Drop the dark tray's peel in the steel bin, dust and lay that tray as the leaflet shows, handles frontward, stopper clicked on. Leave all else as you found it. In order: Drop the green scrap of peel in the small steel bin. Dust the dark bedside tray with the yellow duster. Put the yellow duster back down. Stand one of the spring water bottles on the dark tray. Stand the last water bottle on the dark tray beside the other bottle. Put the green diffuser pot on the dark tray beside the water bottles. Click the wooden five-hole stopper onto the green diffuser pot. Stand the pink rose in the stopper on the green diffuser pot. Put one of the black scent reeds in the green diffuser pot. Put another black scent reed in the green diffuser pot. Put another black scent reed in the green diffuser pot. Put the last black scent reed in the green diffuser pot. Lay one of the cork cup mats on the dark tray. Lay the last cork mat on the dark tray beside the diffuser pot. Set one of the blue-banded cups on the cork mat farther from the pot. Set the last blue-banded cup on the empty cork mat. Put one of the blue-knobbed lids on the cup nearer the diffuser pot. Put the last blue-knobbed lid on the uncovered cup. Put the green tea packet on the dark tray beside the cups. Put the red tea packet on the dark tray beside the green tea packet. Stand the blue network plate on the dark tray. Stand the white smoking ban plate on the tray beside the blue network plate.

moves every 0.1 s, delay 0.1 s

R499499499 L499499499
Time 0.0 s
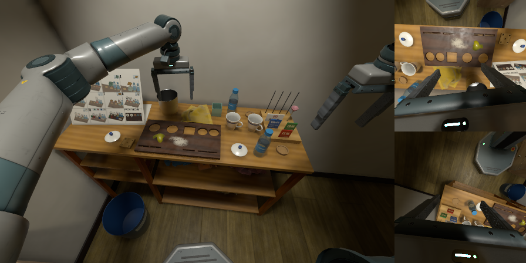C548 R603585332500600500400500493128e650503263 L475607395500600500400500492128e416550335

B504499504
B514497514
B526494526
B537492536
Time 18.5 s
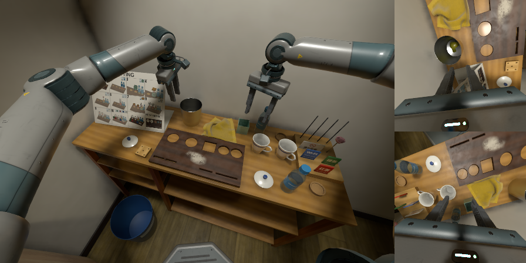C548 R559615375500600499431500573070e625542322 L471613407505598518464519409037e409557332

R461541533501542500500 L447486454495500501500e447497478
R461541533501542500500 L447486454495500501500e449496476
R461541533501541500500 L447486454495500501500
R462541532502540500500 L447487454495500501500
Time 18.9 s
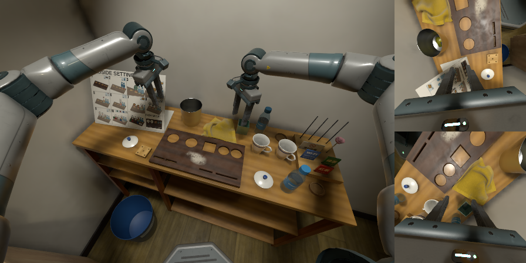C548 R547630386500600499473501596070e611549332 L453609392503599514463514408037e390556325

R464538531502538500500 L447486455495500501500
R470532526502532500500 L447486455495500501500
R477524519501524500500 L448487455494500501500
R486514512501514500500 L448487455494500501500
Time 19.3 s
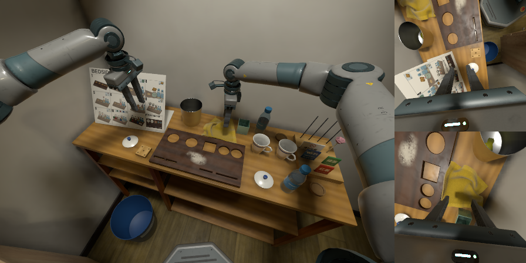C548 R535643396500600499517500599070e595557339 L436604378502600509463510407037e374554314

L448487455495500501500e461494464
L449487456495500502500e464493462
R500499499 L451487458496500502500e467494463
L459490464496500501500e475496469
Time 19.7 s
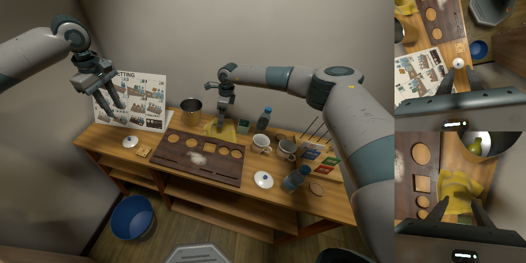C548 R531647400501600500529500596070e590560341 L419600363501600504463504407037e360553301

L469491473
L482495483
hold
L499498496499500501500
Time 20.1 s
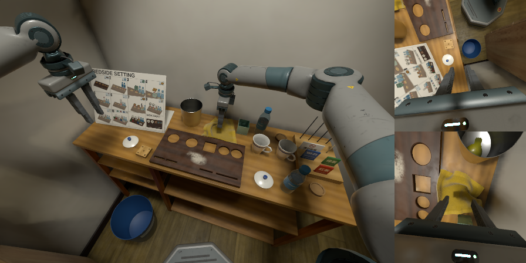C548 R531647400501600500529500596070e590560341 L407598354501600501463501407037e352552291

hold
L501499499
hold
hold
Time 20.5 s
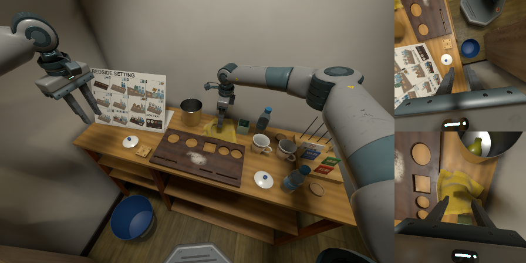C548 R531647400500600500529500596070e590560341 L406597353500600500463500407037e352551291

R501499499
R502499499 L503499499
R503499499
hold
hold
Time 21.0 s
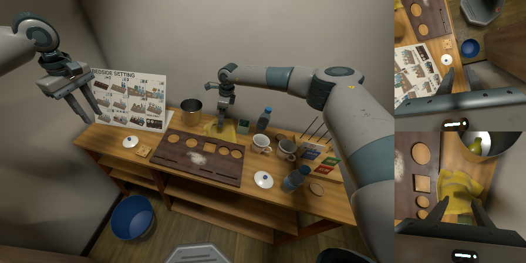C548 R531647400501600500529500596070e590560341 L407597353500600500463500407037e352551291

L501499499
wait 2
R501506499
R501513499
R500523499
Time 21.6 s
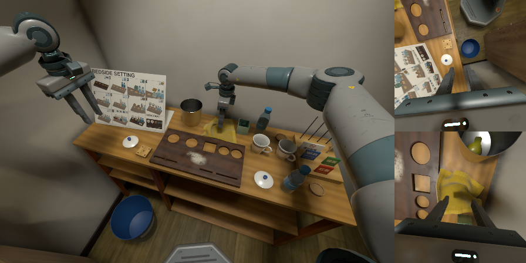C548 R532648400501600500529500596070e590560341 L407598353500600500463500407037e352551291

R500529499
R500531499500501500500
R501528499
R501522499
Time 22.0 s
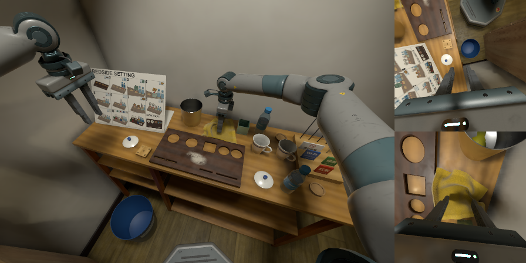C548 R531658400501600500529500596070e589565341 L407598353500600500463500407037e352551291

R502515499
R501509499
hold
hold
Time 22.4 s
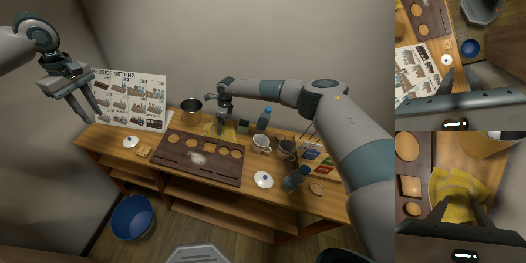C548 R532662400501600501529499596070e588569341 L407597353500600500463500407037e352551292

hold
R501504498499500501460
R501504498499500501460
R501504498499500501460
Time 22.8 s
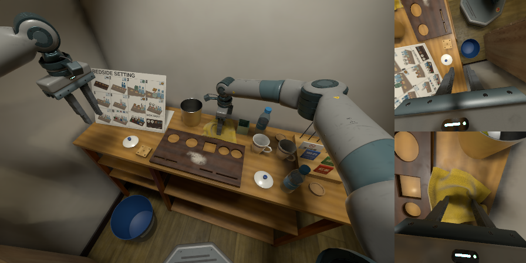C548 R532662401501600501529498596055e587569341 L407598353500600500463500407037e352551292

R501504496499500501460
hold
R501504496
R501502497498500500500
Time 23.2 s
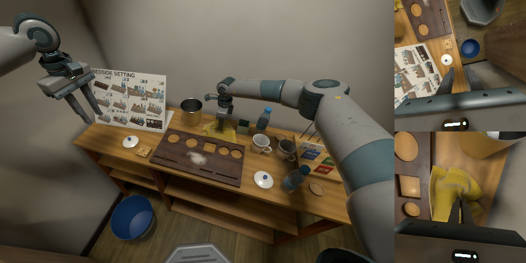C548 R532662401500600502529498596006e588568341 L407598353500600500463500407037e352551292

R501493497
R501481497
R500462497
R501445498
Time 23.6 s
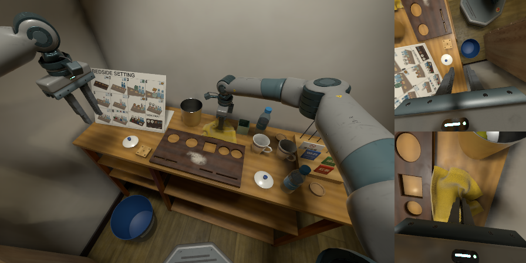C548 R532659400500600500529500596006e588567341 L407598353500600500463500407037e352551291

R501434498
R501431498
R500430498
R500430498
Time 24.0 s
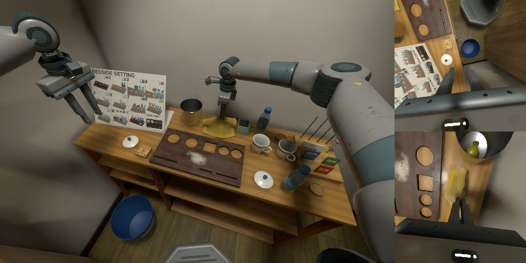C548 R532638400500600501529499596006e592557341 L407597353500600500463500407037e352551291

R497431496e499462498
R491434491
R479444482
R466458472
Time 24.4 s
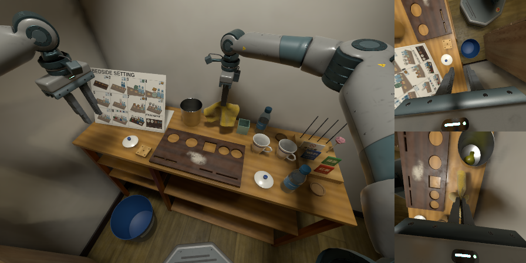C548 R530615398500600500530500596006e592544340 L407597353500600500463500407037e352551291

R456475464
R450487460
R447496457
R447498456
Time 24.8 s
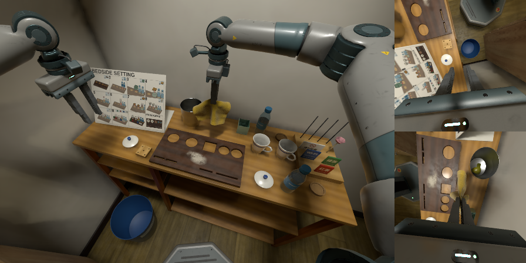C548 R515607387501600501529499596006e588537341 L407597353500600500463500407037e352551291

R446499456
R446499456
R447502457e462498506
R448507458e461499505
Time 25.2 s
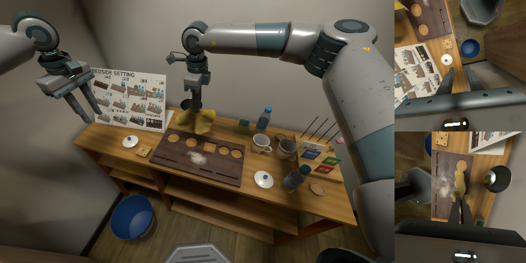C548 R499607375501600500529499596006e578535343 L407597353500600500463500407037e352551291

R454521463
R463536469
R476551479
R488561488
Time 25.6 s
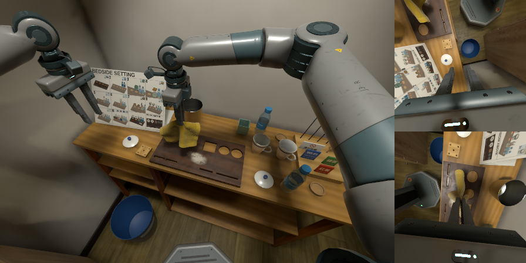C548 R482615361501600500529500596006e566537345 L407597353500600500463500407037e352551292

R496566495
R500567498
R501566499
R501562499
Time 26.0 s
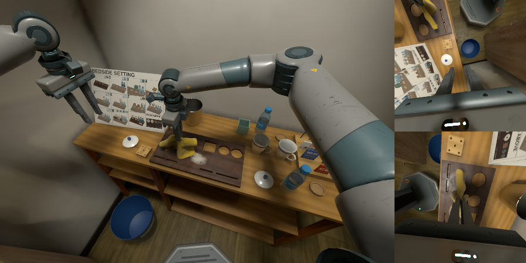C548 R480637360500600500529500596006e562550346 L407597353500600500463500407037e352551292

R501551499
R501538499
R501522499
hold
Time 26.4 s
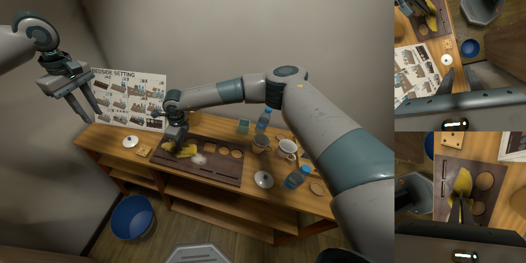C548 R480653360500600500529500596006e560561345 L407597353500600500463500407037e352551291

hold
hold
hold
R507503498 L501499500
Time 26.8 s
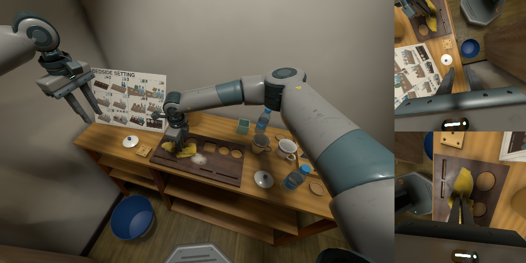C548 R480654360500600500529500596006e560563346 L407597353500600500463500407037e352551292

R517502494
R530501491
R540500487
R547500485
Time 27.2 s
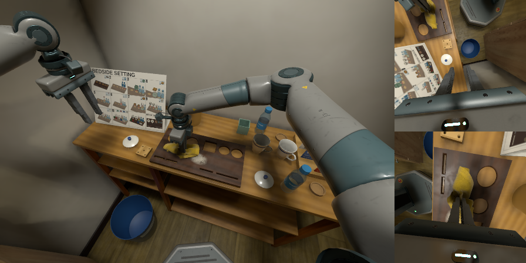C548 R484654359500600501529499596006e564562345 L407597353500600500463500407037e353551292

R549501484
R550501484
R550501484
R550501484
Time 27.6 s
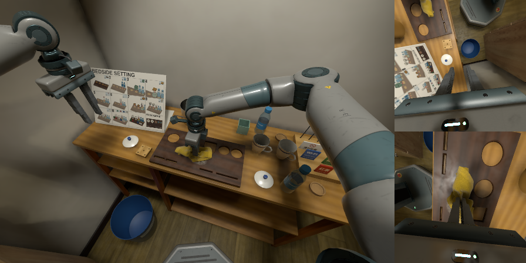C548 R500654354499600501529499596006e579561344 L407597353500600500463500407037e352551292

R550501484
R539501484
R520501484
R496501489
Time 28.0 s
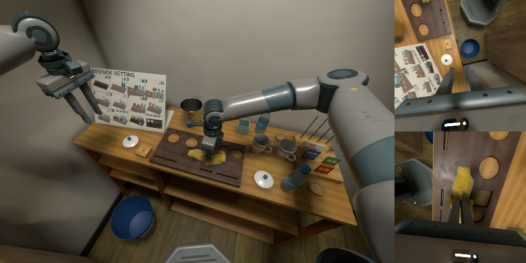C548 R514654349499600501529500596006e594561340 L407597353500600500463500407037e352551292

R476502497
R462501505
R455501510
R453500513
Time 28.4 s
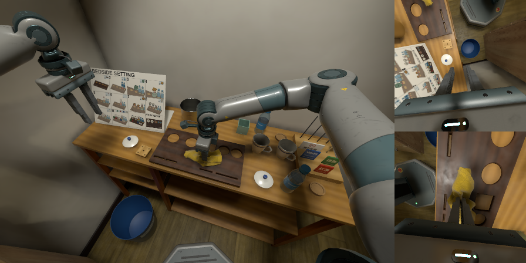C548 R508655348501600500529500596006e588562342 L407597353500600500463500407037e352551292

R453501513
R453500513
R452500514
R458500508
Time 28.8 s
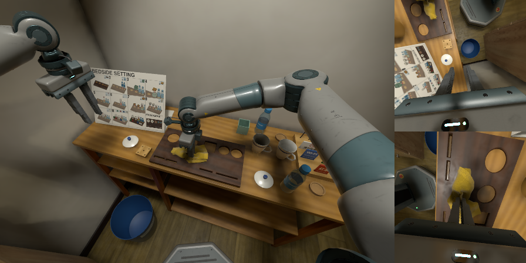C548 R493655352501600500529500596006e573563345 L407597353500600500463500407037e352551292

R470501499
R491500490
R515500486
R534501484
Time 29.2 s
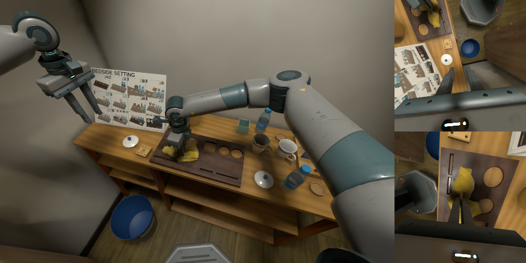C548 R483655353500600501529499596006e564564345 L407597353500600500463500407037e353551292

R545501484
R549501484
R550501484
R550501484
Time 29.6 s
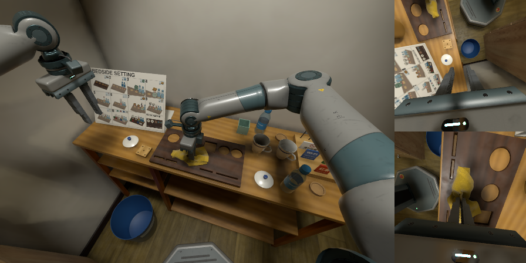C548 R496655348499600501529500596006e576564344 L407597353500600500463500407037e352551292

R550501484
R550501484
R550501484
R550501484
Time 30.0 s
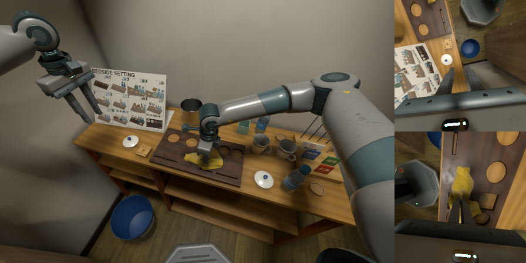C548 R511655344499600501529500596006e591563341 L407597353500600500463500407037e352551292

R550501484
R547501485
R541501486
R531501489
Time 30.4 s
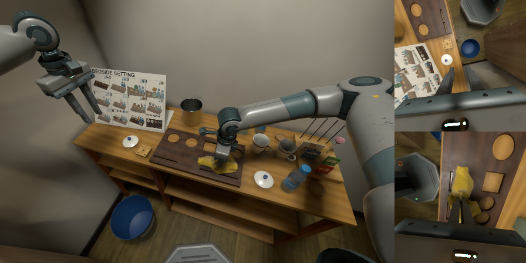C548 R526655339499600501529500596006e606563335 L407597353500600500463500407037e352551292

R519501493
hold
hold
hold
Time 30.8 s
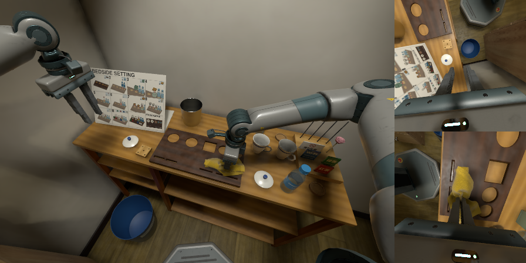C548 R532655337500600500529500596006e613563331 L407597353500600500463500407037e352551292

hold
R503490499
R503477499
R502458499e503472500
